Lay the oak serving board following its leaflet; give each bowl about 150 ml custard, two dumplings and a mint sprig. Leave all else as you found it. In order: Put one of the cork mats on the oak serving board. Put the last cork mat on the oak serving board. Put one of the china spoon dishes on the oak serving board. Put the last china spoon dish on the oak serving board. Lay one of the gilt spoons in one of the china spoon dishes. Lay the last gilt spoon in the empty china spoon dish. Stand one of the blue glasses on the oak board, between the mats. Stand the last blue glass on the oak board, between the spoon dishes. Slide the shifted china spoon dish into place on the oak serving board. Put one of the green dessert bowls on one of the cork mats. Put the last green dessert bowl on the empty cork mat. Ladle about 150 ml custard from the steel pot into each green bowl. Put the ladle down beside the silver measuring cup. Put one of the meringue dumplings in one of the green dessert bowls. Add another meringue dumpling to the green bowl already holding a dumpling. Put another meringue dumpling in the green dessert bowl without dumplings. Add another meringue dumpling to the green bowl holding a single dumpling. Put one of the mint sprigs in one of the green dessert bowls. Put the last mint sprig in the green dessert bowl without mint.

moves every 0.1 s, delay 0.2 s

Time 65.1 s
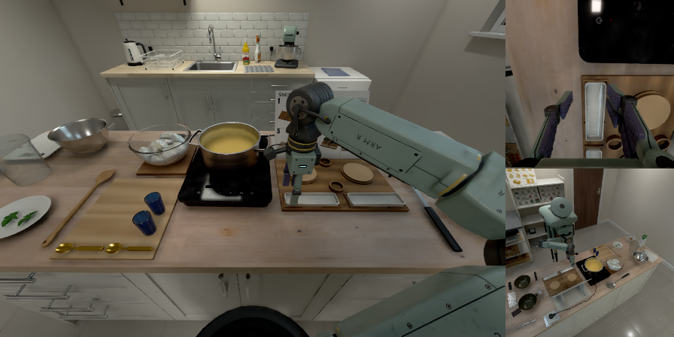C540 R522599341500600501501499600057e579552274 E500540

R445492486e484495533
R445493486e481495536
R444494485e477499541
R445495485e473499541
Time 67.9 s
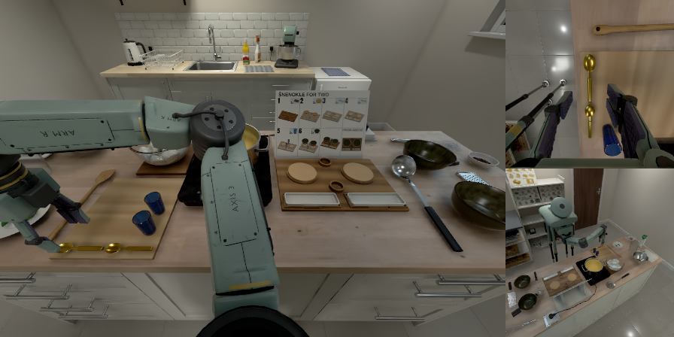C540 R396596308500600500502500600057e483549330 E500540

R502514500
R502514499
R502514499
R502514500
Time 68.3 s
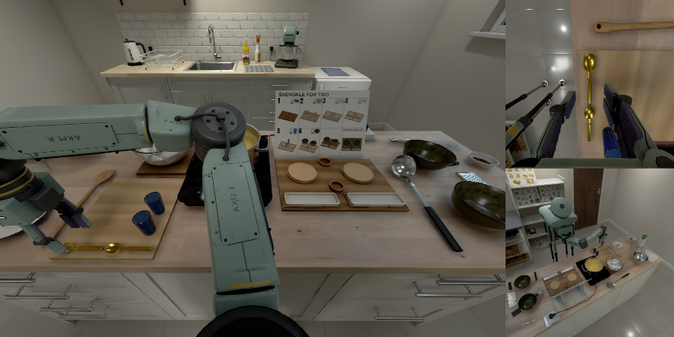C540 R397601308500600500501500600038e483551331 E500540

R502515500
R502516500
R501515500
R501512500500499500500
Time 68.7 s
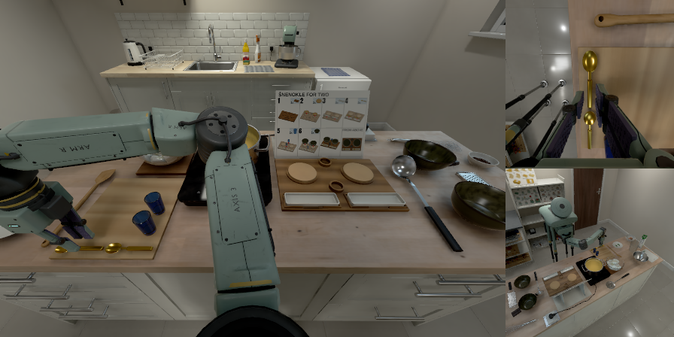C540 R397607308500600500501500600019e484554332 E500540

R500508500
R500505500
hold
hold
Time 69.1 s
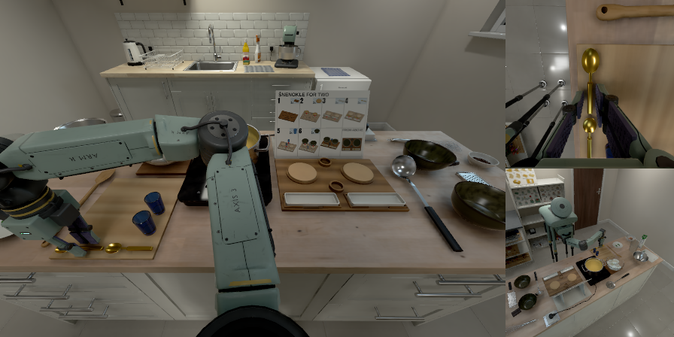C540 R397611308500600500500500600019e484555333 E500540

hold
R500500500500500500481
hold
hold
hold
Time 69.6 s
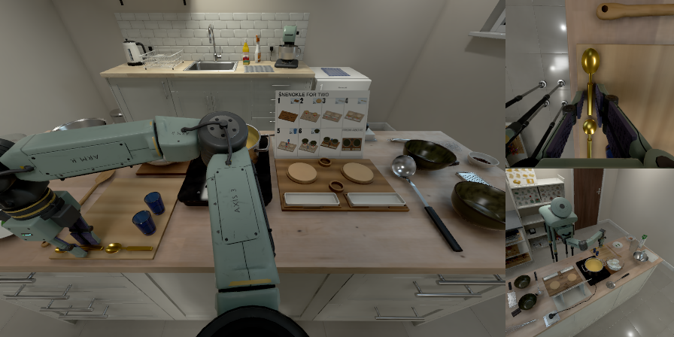C540 R397612308500600500500500600015e484556333 E500540

hold
hold
hold
hold
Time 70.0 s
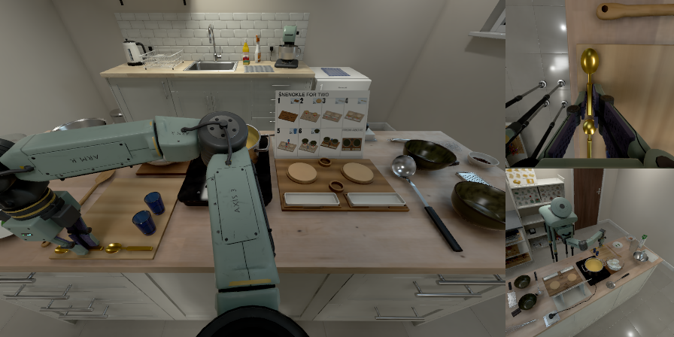C540 R397612308500600500500500600009e484556333 E500540

R501495500
R503488500
R512483499
R526483498
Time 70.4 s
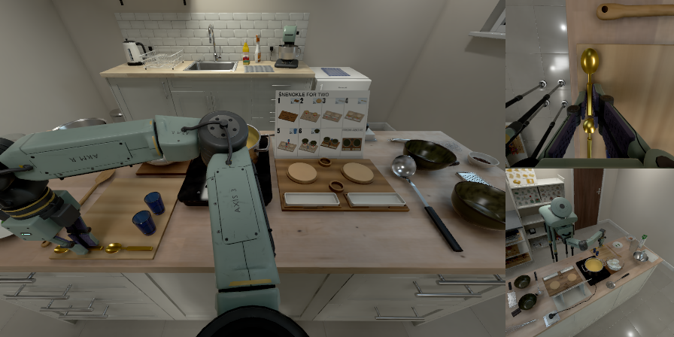C540 R398610308500600500500500600009e485555333 E500540

R541488496
R552492496
R557494496
R559496498e556506498
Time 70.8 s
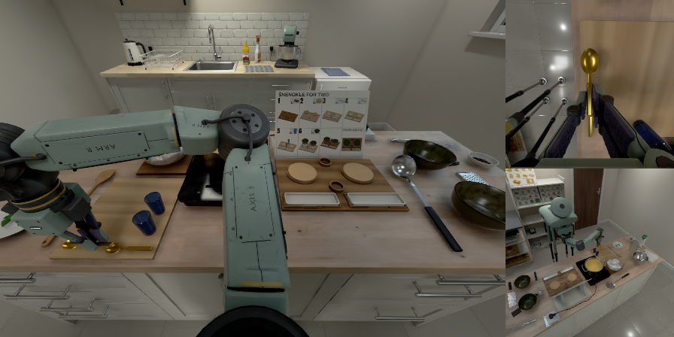C540 R413604307499600501500499600009e500552333 E500540

R560498499
R560499501
R560499503
R560498504
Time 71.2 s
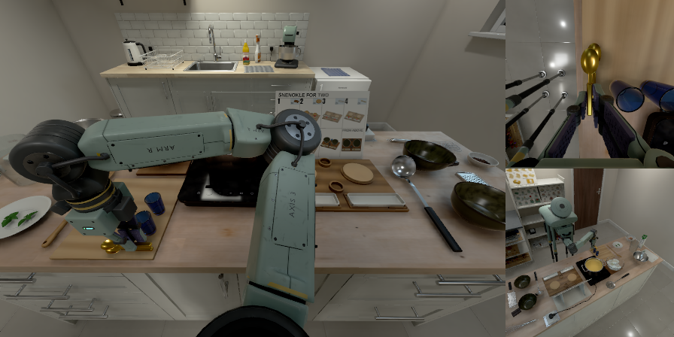C540 R437603306499600501500499600009e524555330 E500540

R560498506
R560498508e563508464
R558498510e561498453
R558498511e559496445
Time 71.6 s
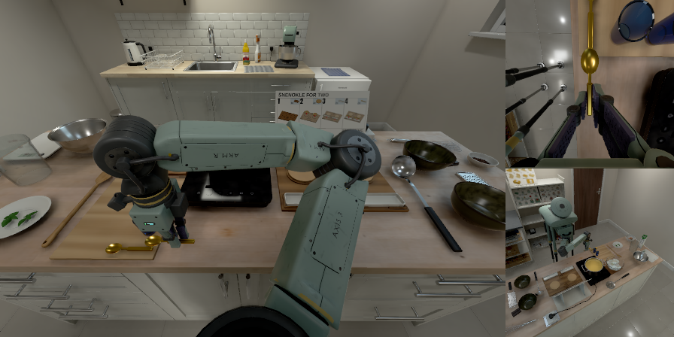C540 R462602308499600500500500600009e550561319 E500540

R557498512e552498442
R557498514e544497439
R557497515e538498438
R557497515e531497438
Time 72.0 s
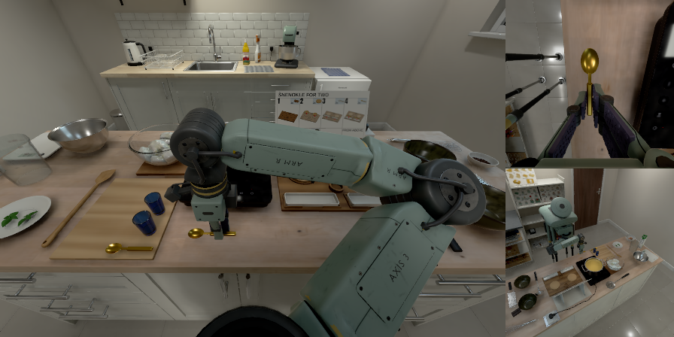C540 R485602313499600500500500600009e572560295 E500540

R557497516e523495440
R557497517e517497446
R558497517e512497451
R557497517e508498458
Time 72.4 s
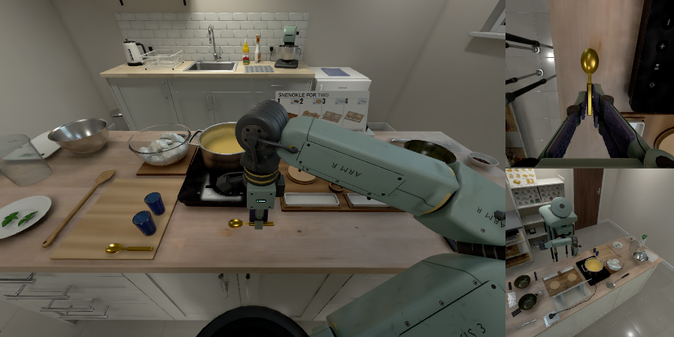C540 R509600320499600500500500600009e583560271 E500540

R557498518e504494463
R556498518e502493468
R557497518e501497478
R556497517e502503486
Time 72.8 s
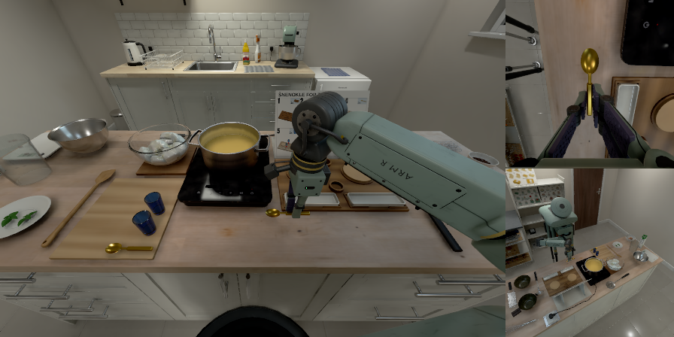C540 R533599326499600500500500600009e585558255 E500540

R558498518e499495487
R558498518e498493491
R556498518501500499500e500500497
R556499517e502506503
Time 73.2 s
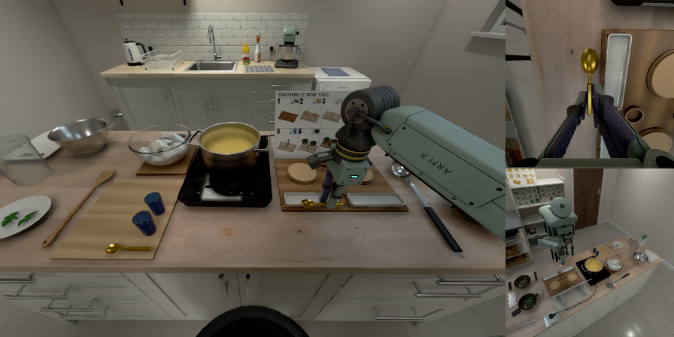C540 R556598333499600500500501600009e585557250 E500540

R557500517e501504507
R558500517
R554501516
R549503515
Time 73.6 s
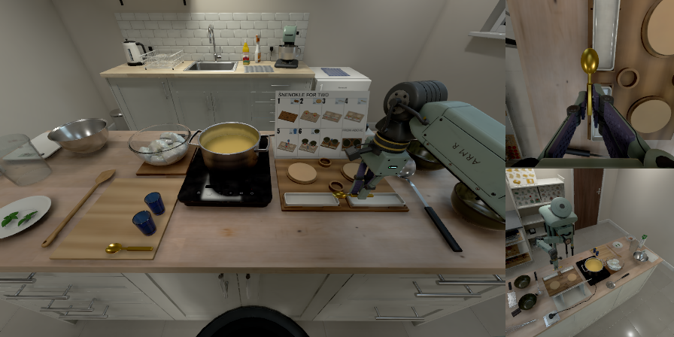C540 R579598340499600500500500600009e585559252 E500540

R538504512
R528505509
R517508506
R507511504
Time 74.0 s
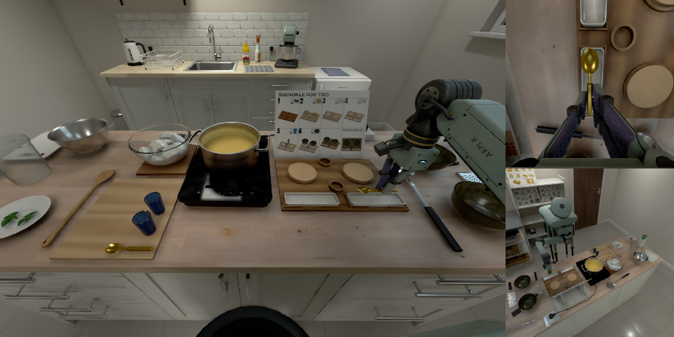C540 R596599344499600500500500600009e585561257 E500540

R501511501
R500508500
R500504500
hold
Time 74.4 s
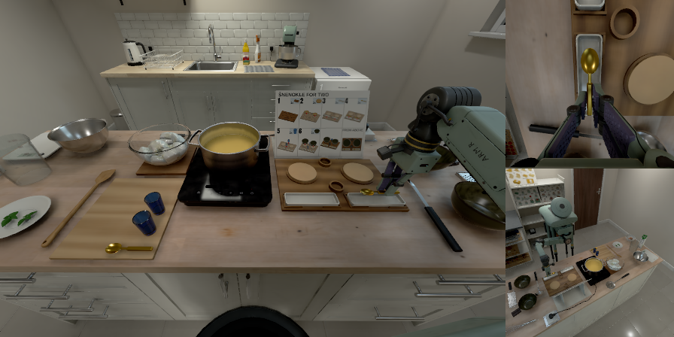C540 R598603345500600500500500600009e586563258 E500540

hold
hold
R499506500
R499511499
R499513499
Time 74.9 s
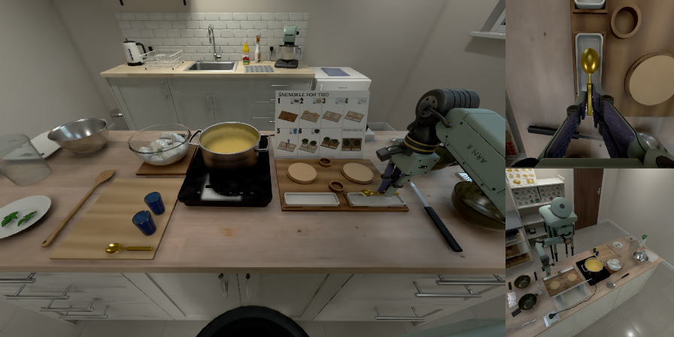C540 R598604345500600500500500600009e586563258 E500540

R499510499
R500508500
R500507500
R500505500
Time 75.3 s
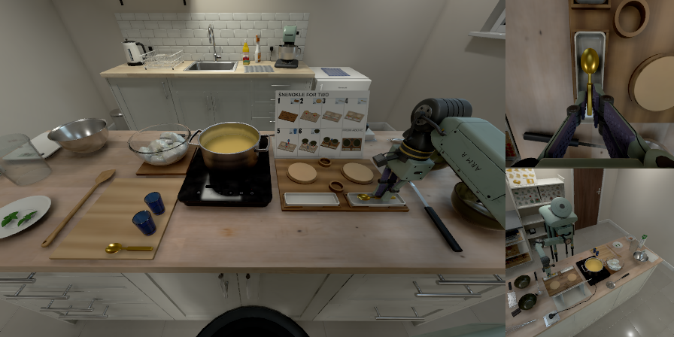C540 R597609345500600500500500600009e587565257 E500540

R500503500
hold
R500501500
hold
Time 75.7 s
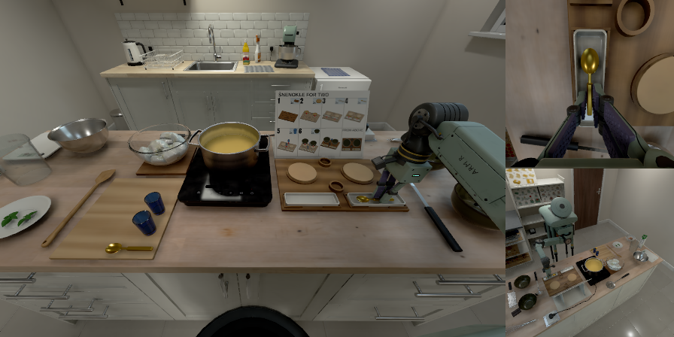C540 R597610345500600500500500600009e587566256 E500540

R500500500
R500500500500500500510
R500500500500500500503
R500498500
R500491500
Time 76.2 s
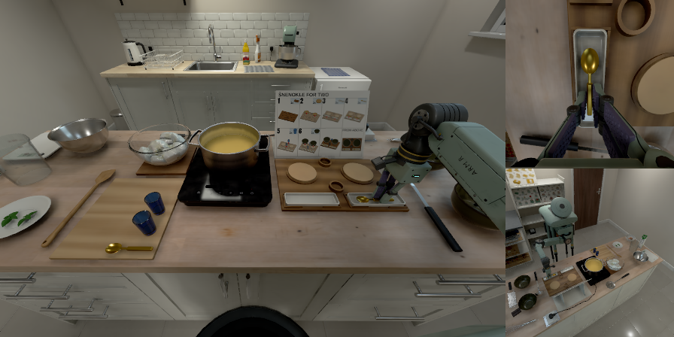C540 R597610345500600500500500600010e587566256 E500540

R498484500
R489483497
R478486495
R463490492
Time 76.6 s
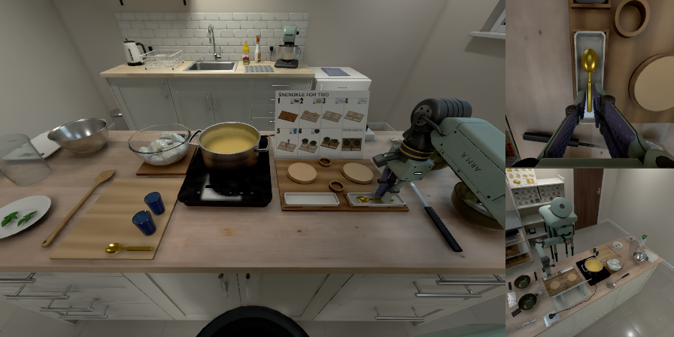C540 R597606345500600501500499600012e586564256 E500540

R452492489
R445494487501500500500
R442495487
R442497487501500501500
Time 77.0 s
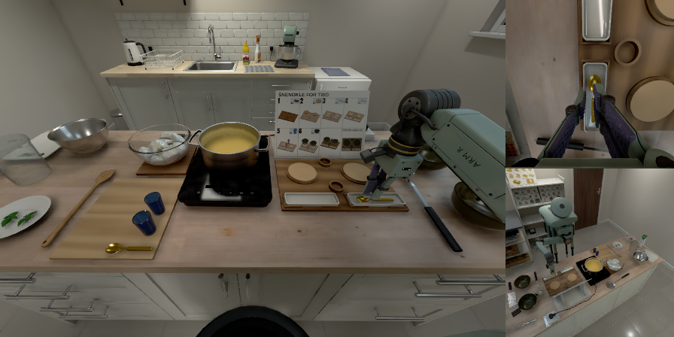C540 R581602341501600501500499600012e586561252 E500540

R442497487
R443497487501500501500
R442497487501500501500
R441497486501500501500
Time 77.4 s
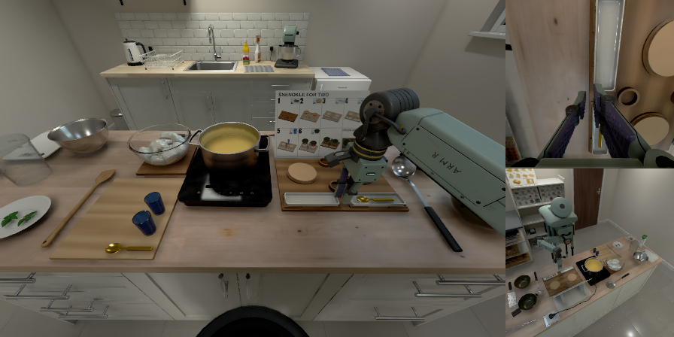C540 R557600336501600503500497600012e585558251 E500540

R442496487
R442496487501500501500
R443497487
R443497487501499502500e495495527
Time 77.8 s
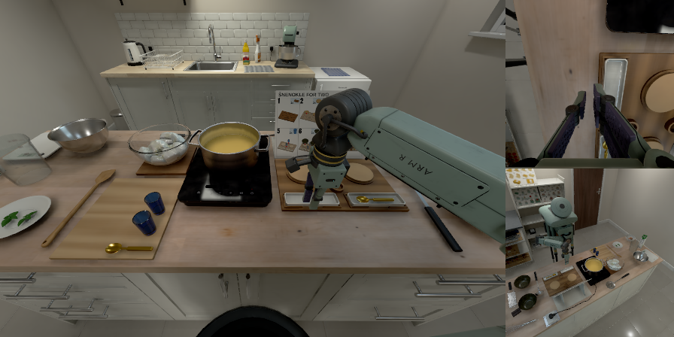C540 R533599330501600504500496600012e583552255 E500540

R442496487501499502500e493496534
R442496487501500501500e490496541
R441495487501500501500e485496548
R442495487501500501500e482500553
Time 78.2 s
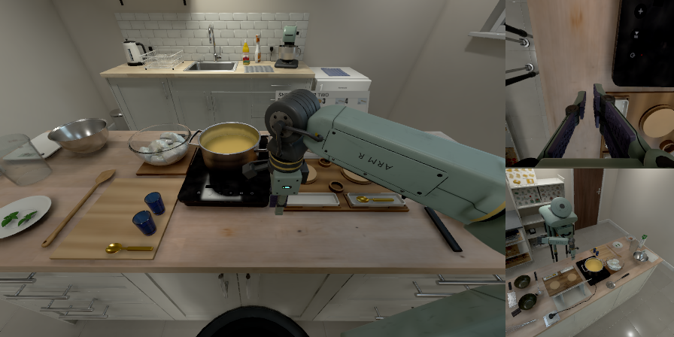C540 R509598325501600506500494600012e579549269 E500540

R442495487501499501500e476501558
R442496487501499501500e469498558
R442496487501500501500e461497558
R442496487501500501500e454498557
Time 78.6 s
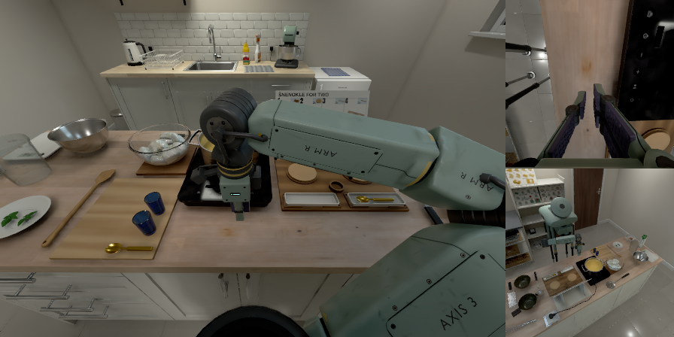C540 R486596320501600508499492600012e569547291 E500540

R443496488501500501500e449498553
R443496488501500501500e443499549
R442497488501500501500e439501545
R442498488501499501500e437500537
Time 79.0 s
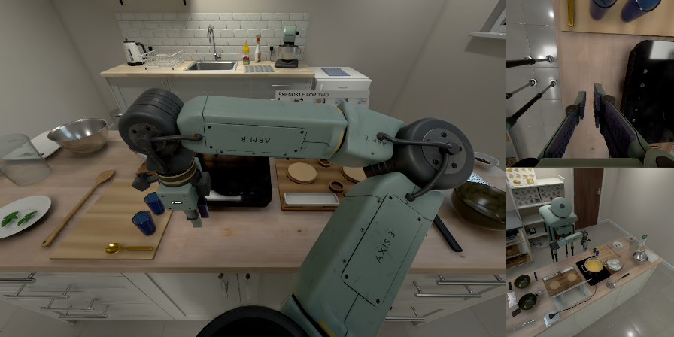C540 R462594314501599510499490599012e548546314 E500540

R443499488e436501530
R450501489501500501500e441504523
R458504492501500501500e452503515
R469506494501500501500
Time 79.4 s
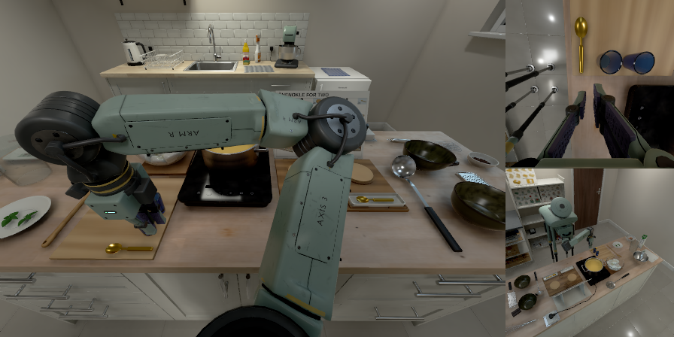C540 R438593309501599511499489599012e522546327 E500540

R480507497
R490507499
R496506500
hold
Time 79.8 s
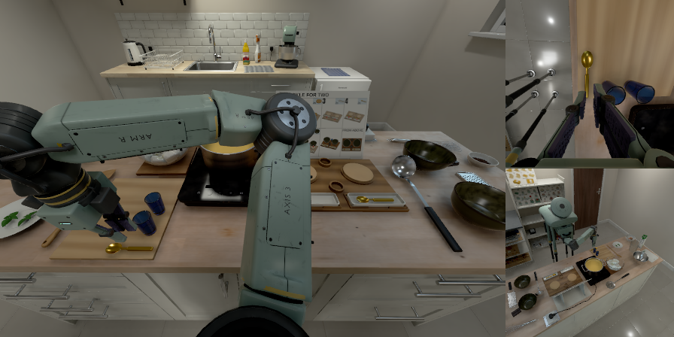C540 R427596307500599512499488599012e511546329 E500540

R500501500
hold
hold
R502511499499501500507
R504522499497502500500
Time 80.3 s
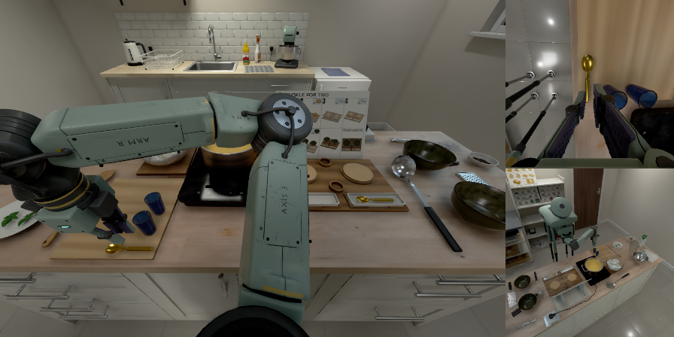C540 R426597307500599512499488599012e511546329 E500540

R504529499496502500500
R504529499497502500500
R503523499498501500500
R502515500
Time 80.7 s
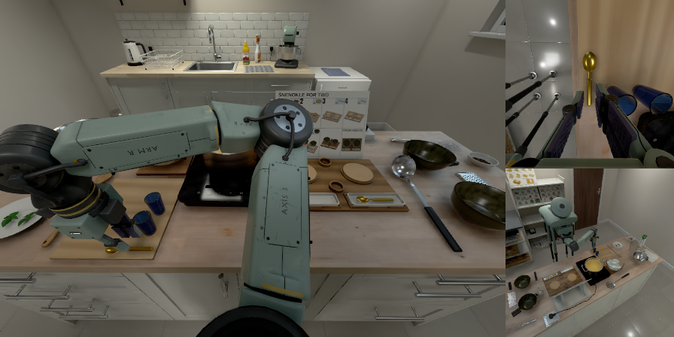C540 R428606307500600509501491600019e513551331 E500540

R500508501
R500505500
R500502500
R500501500
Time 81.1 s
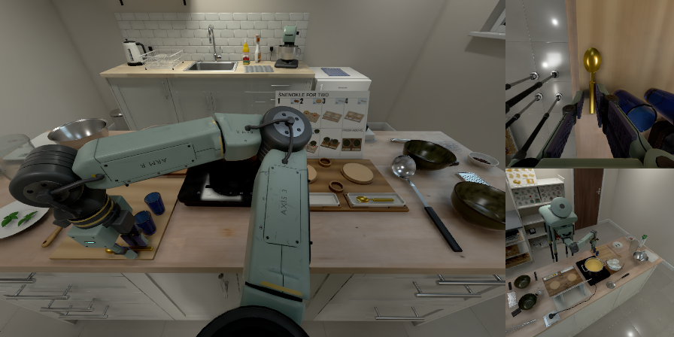C540 R428612307500600507502493600019e513553332 E500540

hold
hold
R500500500500500500481
hold
hold
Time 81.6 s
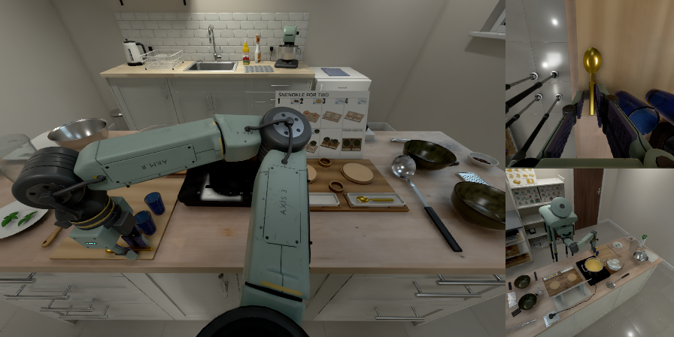C540 R428612307500600507502493600019e513553332 E500540

hold
hold
hold
hold
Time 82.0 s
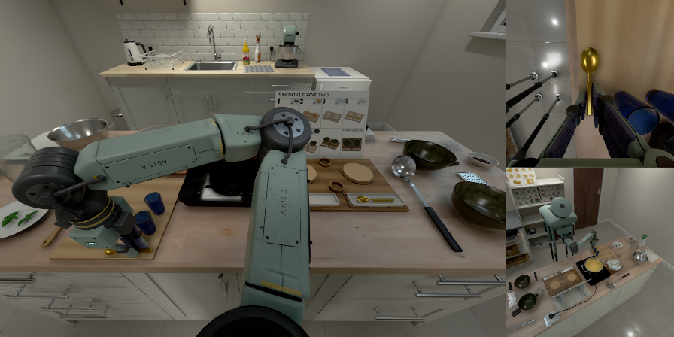C540 R428612307500600507502493600009e513553332 E500540

hold
hold
hold
R501492500
R505485499
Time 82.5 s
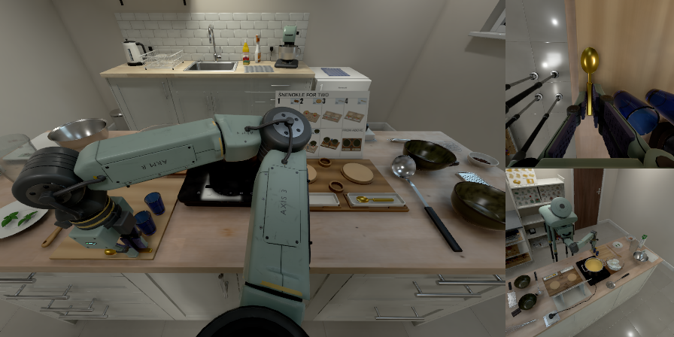C540 R428612307500600507502493600009e513553332 E500540

R518483498
R532485497
R546488498499500500500
R554491500e555514486
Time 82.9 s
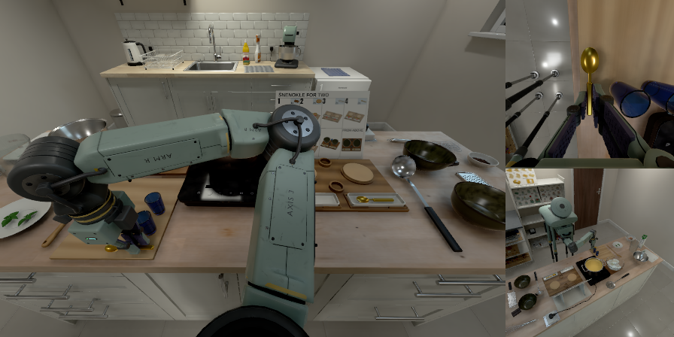C540 R435606306500600508502492600009e521551330 E500540

R556493504498500499500
R558494508
R556495512e560509464
R557496515499500499500e562500451
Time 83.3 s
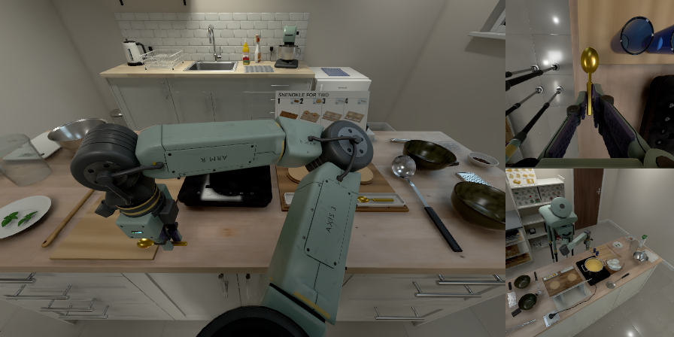C540 R457603307499600506502494600009e544559322 E500540

R555496518498500499500e556497446
R554496520e549498444
R553496522e540497444
R554496523499500499500e533500447
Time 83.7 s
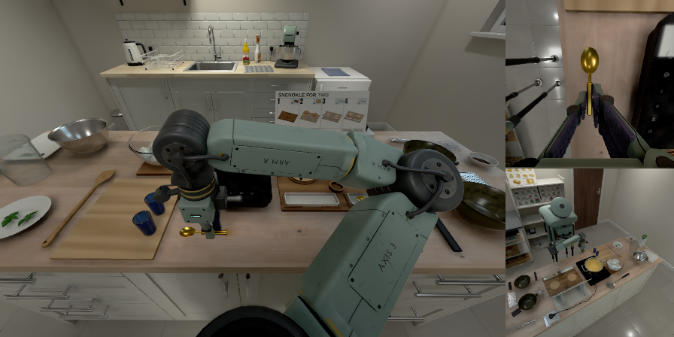C540 R480601314499600504502496600009e568559301 E500540

R554496524e526500451
R552497524e520501457
R552496525500500499500e514495460
R553497525499499499500e510495465
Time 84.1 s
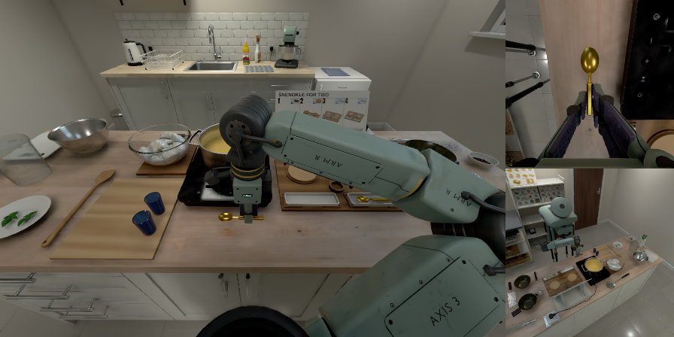C540 R502599324500600503501497600009e580560280 E500540

R553497525e507498473
R552498524e504493475
R552499525500500499500e502494482
R550500525e502501491
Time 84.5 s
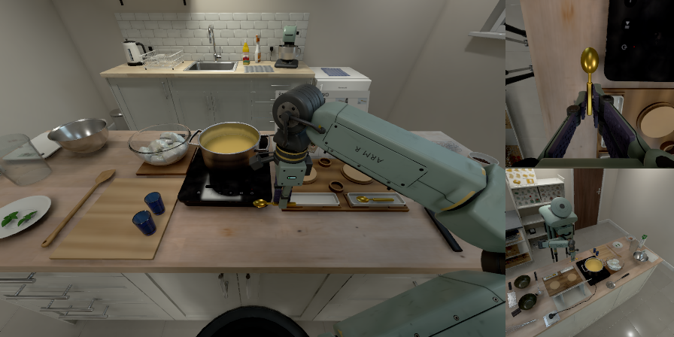C540 R524598334500600501501499600009e583558267 E500540

R547501524499500500500
R541503520
R530505515e499496498
R520508511e497488495
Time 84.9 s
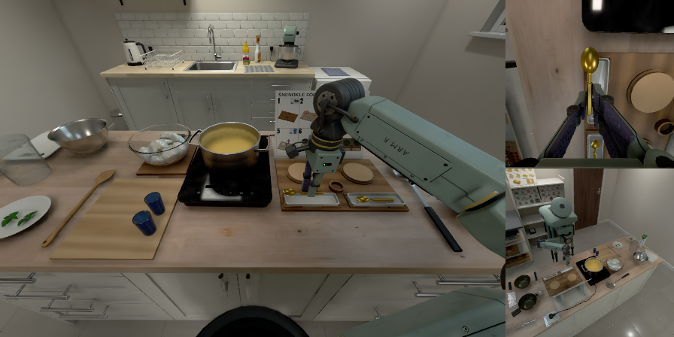C540 R543598342499600500500500600009e584560265 E500540

R510510506e498491496
R503511502
R500509500
R499506500
